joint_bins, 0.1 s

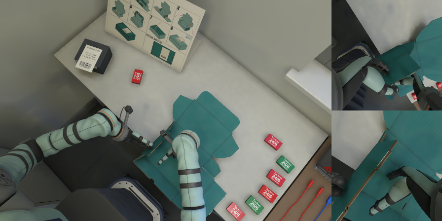R joints 49 6 -43 66 86 -122 104, 407 12 48, -72 15 -68, 66 -14 -73, 81, tips 13 -11 103, 18 88 105, 4 89 105. L joints 10 26 -18 117 82 -95 172, 393 88 128, 31 -93 -21, 6 -20 98, 44, tips 13 -11 104, 18 -68 105, 4 -67 105. Torso joints 310. Base. Camera 320 -52 1058, 22 19 -96, 68 -73 1

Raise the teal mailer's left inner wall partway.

128 128 128 128 128 128 128 255 128 128 128 128 128 128 128 128 128 124 135 136 128 136 127 121 140 128 128 128 128 128 128 128 128 128 128 128 128 128
